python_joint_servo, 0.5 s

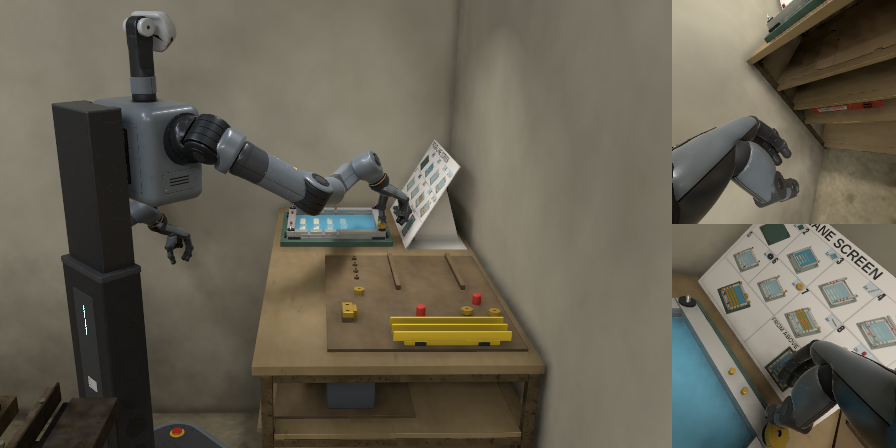R joints 43 41 -42 74 27 -67 60, 725 -289 948, 0 1 -100, 92 -39 0, 37, tips 20 20 124, 26 74 124, 6 74 125, -13 40 66. L joints 21 85 -101 125 -37 -50 124, 290 262 787, 0 0 -100, -100 0 0, 30, tips 17 -24 124, 26 -70 125, 6 -70 125, -13 -41 66. Torso joints 735. Base. Camera -867 -1545 1597, 69 65 -31, 69 -72 1
right.servo_j([0.757, 0.710, -0.739, 1.294, 0.467, -1.174, 1.051])
right.gripper.move(0.037)
right.move_thumb(0.020, 0.020, 0.124)
right.move_index(0.026, 0.074, 0.124)
right.move_middle(0.006, 0.074, 0.125)
right.move_ring(-0.013, 0.040, 0.066)
left.servo_j([0.366, 1.484, -1.755, 2.179, -0.651, -0.870, 2.166])
left.gripper.move(0.030)
left.move_thumb(0.017, -0.024, 0.124)
left.move_index(0.026, -0.070, 0.125)
left.move_middle(0.006, -0.070, 0.125)
left.move_ring(-0.013, -0.041, 0.066)
torso.move(0.735)
base.move(0.000, 0.000, 0.000)

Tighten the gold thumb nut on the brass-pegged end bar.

right.servo_j([0.680, 0.782, -0.707, 1.410, 0.483, -1.163, 1.011])
right.gripper.move(0.039)
right.move_thumb(0.013, 0.018, 0.124)
right.move_index(0.026, 0.075, 0.124)
right.move_ring(-0.013, 0.041, 0.066)
left.servo_j([0.366, 1.485, -1.755, 2.177, -0.653, -0.867, 2.169])
left.move_middle(0.006, -0.070, 0.124)
base.move(0.000, 0.000, -0.002)
